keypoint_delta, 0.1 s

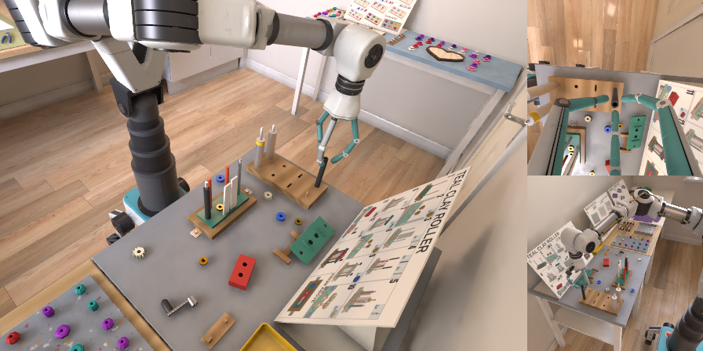R 216 509 612, 0 100 0, 43 0 -90, 28, tips 0 -21 199, 17 10 200, -18 10 200. Base. Camera 637, 7 69 72, 100 -10 0

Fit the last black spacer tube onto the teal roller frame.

R500500500502501496498501504t500502500i498498500m502498500 B500500500
